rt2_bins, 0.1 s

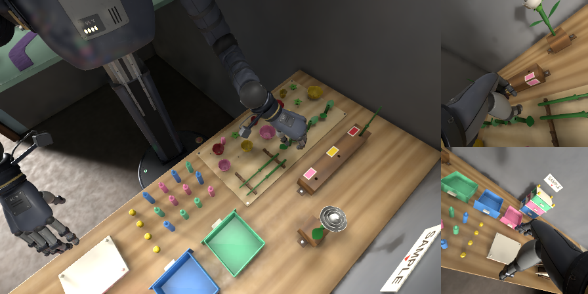R 430 -310 214, 0 0 -100, 100 0 0, 96, tips 15 -12 123, 21 106 124, 4 106 125, -13 107 122, -28 104 102. L 532 318 89, 8 21 -97, -89 -43 -17, 11, tips 15 -28 125, 15 -66 125, 7 -44 74, -10 -40 66, -22 -39 59. Base. Camera 772 -32 742, -48 21 -85, 54 84 -10

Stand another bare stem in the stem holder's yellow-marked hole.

0 128 128 128 128 128 128 0 128 128 128 128 128 128 128 128 128 128 128 128 128 128 128 126 120 128 136 136 121 224 128 128 128 128 128 128 128 128 128 128 128 128 128 128 128 128 128 128
